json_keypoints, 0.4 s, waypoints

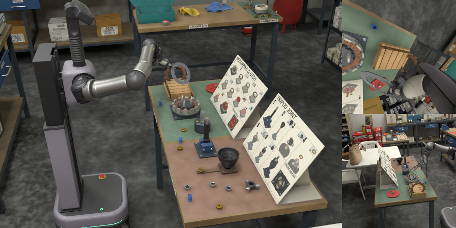R 534 63 225, 87 -9 -49, -26 75 -61, 0, tips 12 32 105, 19 40 105, 5 43 105, -8 36 47. Base. Camera 283 -1896 1123, 10 85 -52, 99 -13 -2
{"arm": {"points": [429.7, 74.6, 284.3, 536.3, 55.8, 231.4, 531.0, 70.8, 219.2], "thumb": [11.7, 31.7, 104.8], "index": [18.9, 39.9, 104.7], "middle": [4.6, 42.6, 104.8], "ring": [-8.3, 35.8, 46.8]}, "base": [0.0, 0.0, 0.000]}

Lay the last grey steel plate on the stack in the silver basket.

{"arm": {"points": [418.5, 27.0, 254.6, 533.5, 13.3, 221.7, 528.0, 22.3, 204.8], "thumb": [14.9, 50.1, 97.6], "index": [17.9, 34.9, 102.7], "middle": [4.3, 35.9, 101.1], "ring": [-8.3, 36.6, 46.8]}, "base": [0.0, 0.1, 0.000]}
